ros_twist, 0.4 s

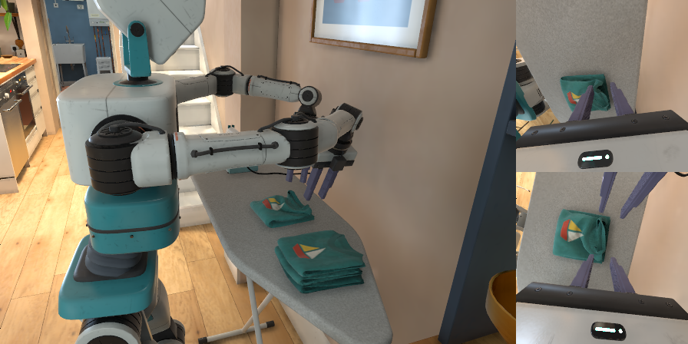R 524 90 960, -15 29 -95, 97 22 -9, 40. L 506 214 960, -18 -19 -97, 96 16 -21, 40. Base. Camera 146 -853 1434, 20 90 -38, 98 -21 2

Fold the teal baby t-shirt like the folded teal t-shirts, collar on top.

right_twist: {linear: {x: -0.052, y: -0.020, z: -0.002}, angular: {x: 0.00, y: -0.01, z: -0.04}}
right_gripper: {position: 0.040}
left_twist: {linear: {x: -0.049, y: -0.021, z: -0.001}, angular: {x: 0.00, y: -0.01, z: -0.04}}
left_gripper: {position: 0.040}
cmd_vel: {linear: {x: 0.055, y: 0.000}, angular: {z: 0.061}}
